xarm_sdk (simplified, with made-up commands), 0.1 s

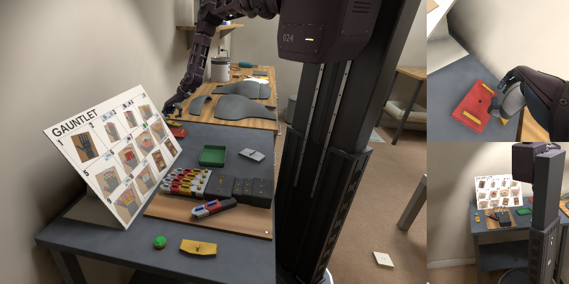R 246 -522 85, 0 0 -100, 78 -63 -1, 11, tips 15 22 90, 15 56 92, 6 36 63, -8 34 55, -18 32 50. Base. Camera 605 393 478, -47 -75 -47, -85 53 2
arm.set_servo_cartesian([245.8, -521.5, 84.9, -179.7, 0.1, 50.9])
arm.set_gripper_position(120)
arm.move_thumb(14.8, 22.3, 90.3)
arm.move_index(14.5, 56.2, 91.7)
arm.move_middle(5.5, 36.4, 62.7)
arm.move_ring(-8.2, 34.2, 55.4)
arm.move_little(-17.9, 32.3, 49.7)
base.move(0.0, 0.0, 0.0)

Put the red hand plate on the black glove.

arm.set_servo_cartesian([272.5, -548.6, 53.7, -180.0, 0.2, 50.9])
arm.move_thumb(14.9, 22.2, 90.3)
arm.move_index(14.5, 56.2, 91.4)
arm.move_middle(5.5, 36.5, 62.2)
arm.move_ring(-8.3, 34.3, 55.4)
arm.move_little(-17.7, 32.3, 49.7)
